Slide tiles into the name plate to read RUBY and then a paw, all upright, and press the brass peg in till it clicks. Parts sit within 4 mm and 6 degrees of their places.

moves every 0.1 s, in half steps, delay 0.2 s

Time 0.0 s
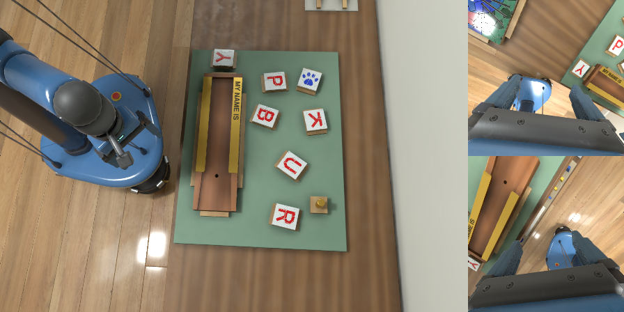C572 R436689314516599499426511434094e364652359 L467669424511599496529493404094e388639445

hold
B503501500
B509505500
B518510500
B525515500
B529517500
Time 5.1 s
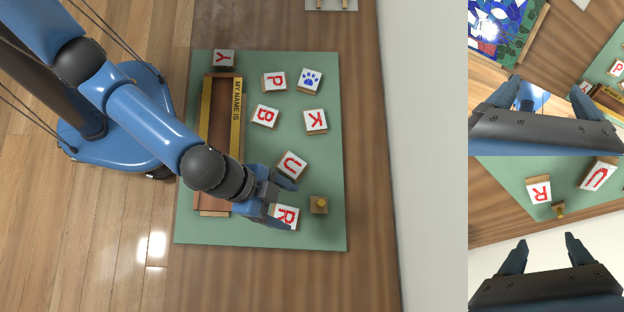C572 R518682277567572482526500597070e419642341 L483669441511599496529493404094e404639462

R498544501e498544501 L500542500e500544500
R500550500e498542501 L502550499e498544501
R500550500e500542500 L500550500e497542500
R500542500e500540500 L500542500e498542501
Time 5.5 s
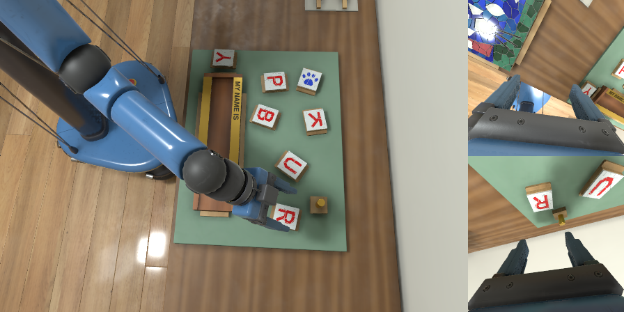C572 R518690277567572482526500597070e419648341 L483677441511599496529493404094e404645462

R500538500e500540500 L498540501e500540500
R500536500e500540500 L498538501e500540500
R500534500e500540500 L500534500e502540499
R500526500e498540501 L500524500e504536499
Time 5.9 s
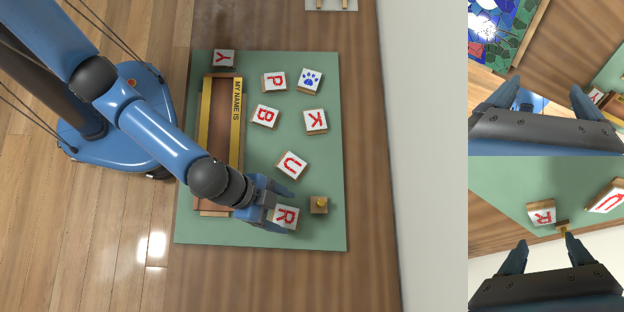C572 R518700277567572482526500597070e419657341 L483687441511599496529493404094e404654462

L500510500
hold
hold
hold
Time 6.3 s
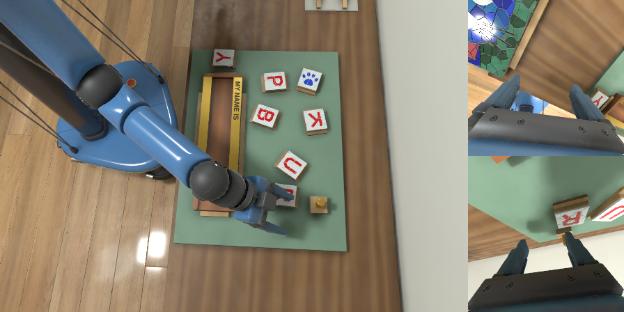C572 R518704277567572482526500597070e419664341 L483691441511599496529493404094e404661462

hold
R500502513500498500494
R498502527500494500500
R499502544500490500500
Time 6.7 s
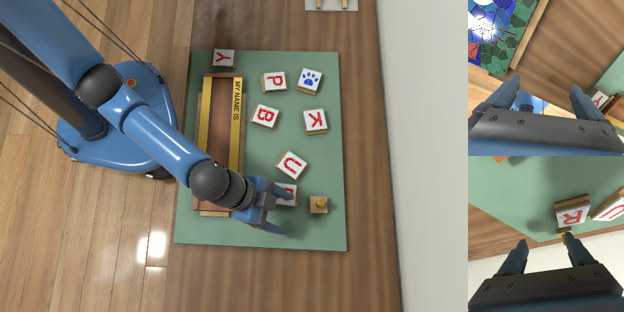C572 R518704277567572482525500597070e419664341 L483691441511599496529493404094e404661462

R498502557500488500500
R498502550500488500500
R500502533500492500500
R499502516500496500500
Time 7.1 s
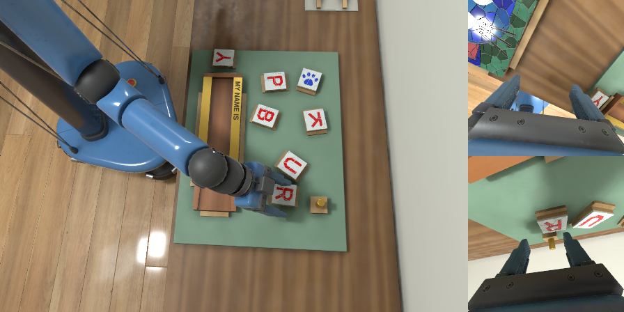C572 R518705288568572487518500598064e417666346 L483691441511599496529493404094e404661462

hold
hold
hold
R509510498
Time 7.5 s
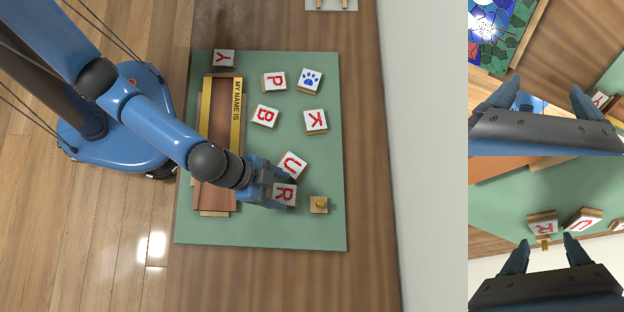C572 R518705291568572489515500599064e416667347 L483691441511599496529493404094e404661462

R518522497
R516528498
R509530498502500499460
R503524500502500499460
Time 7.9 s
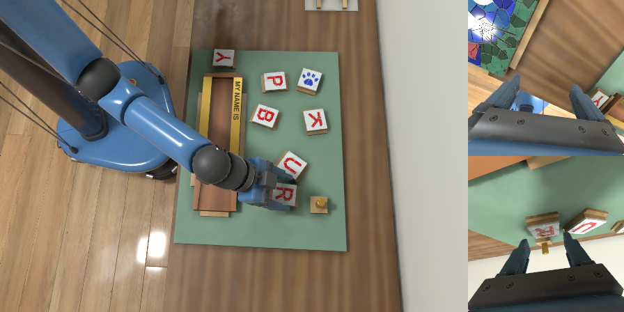C572 R520708290568572489515500599064e417666347 L483691441511599496529493404094e404661462

R500512500500500500460
R500504500
R500500500500500500460
R500500500500500500490
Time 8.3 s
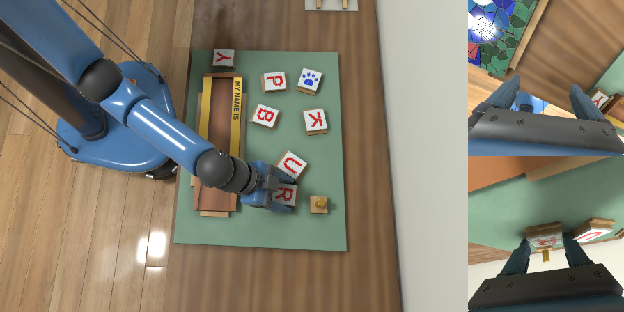C572 R521713290569572490515500599054e418666346 L483691441511599496529493404094e404661462

R500500500500500500490
R500500500500500500490
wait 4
R500484500
R494468499
R465456497500498500500
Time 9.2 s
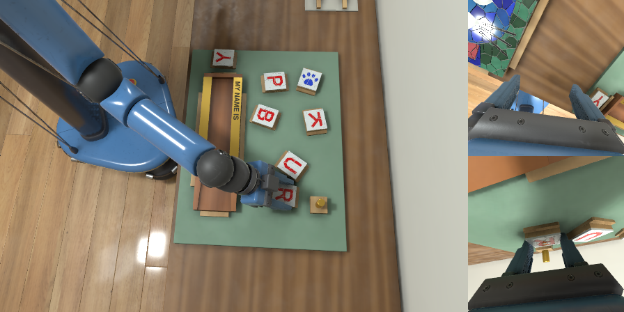C572 R521713290569572490515500599051e418666346 L483691441511599496529493404094e404661462

R431452493500496500500
R399464490500494500500
R379482487500492500500
R373498487500490500500
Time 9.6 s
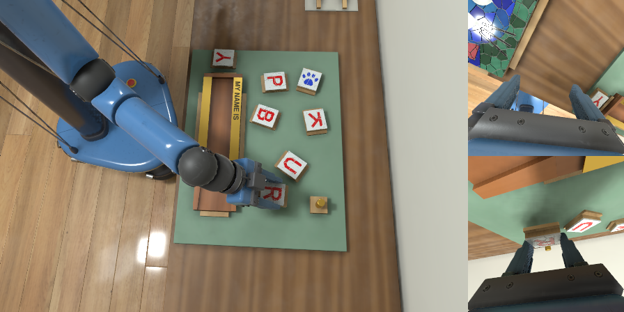C572 R511703289569572491513500599051e413668348 L483691441511599496529493404094e404661462

R382508488500492500500
R410512491500494500500
R442510494500496500500
R470506498
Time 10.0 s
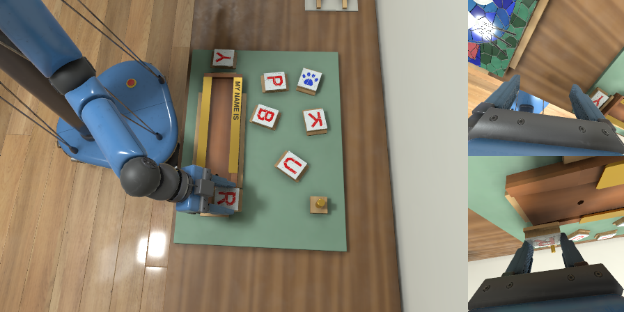C572 R484703287569572495507500600051e399673354 L483691441511599496529493404094e404661462

hold
hold
hold
R500512500
R498522501
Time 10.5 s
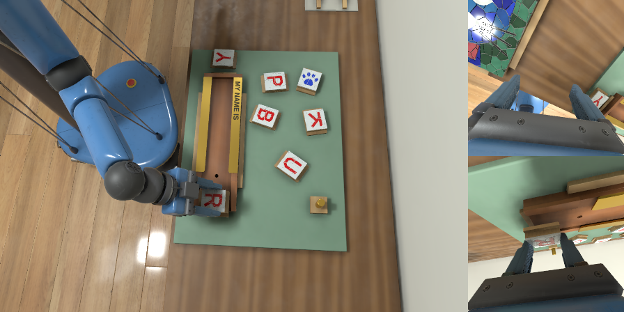C572 R479704286569572496506500600051e396673356 L483691441511599496529493404094e404661462

R499522508
R501518517
R502510532
R501502544
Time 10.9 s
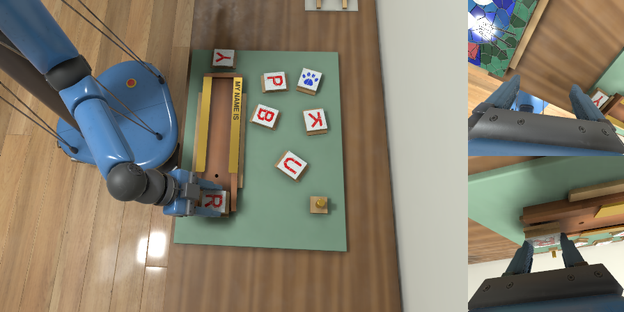C572 R479708287569572496506500600051e396674357 L483691441511599496529493404094e404661462

R502502552
R503500553
R502500549
R502500542500500500510
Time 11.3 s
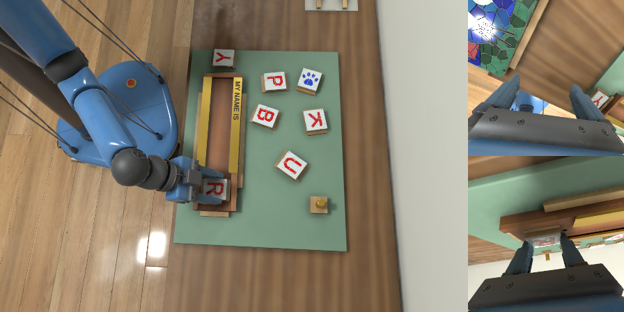C572 R480709296569572496506500600051e392675363 L483691441511599496529493404094e404661462

R501500527500500500507
R501500512
R501500504
hold
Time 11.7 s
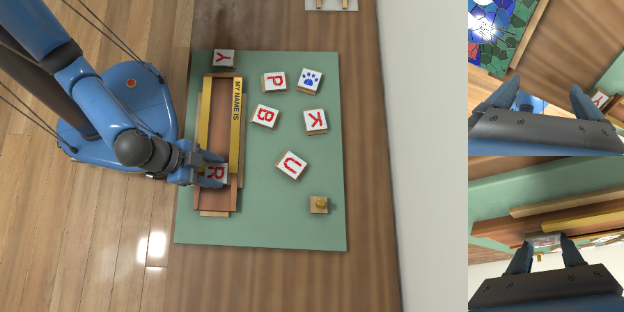C572 R480709304569572495507500600051e389675369 L483691441511599496529493404094e404661462

hold
hold
hold
R500482500
R504464499500500500512
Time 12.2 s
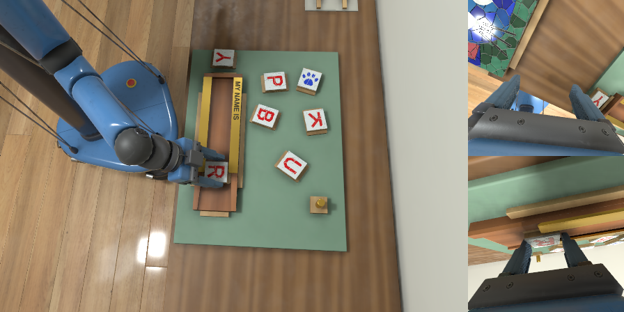C572 R480710305569572496506500600058e389675369 L483691441511599496529493404094e404661462

R527462502500510500500
R553468507500522500500
R580478509500532497500
R599488510499538496500
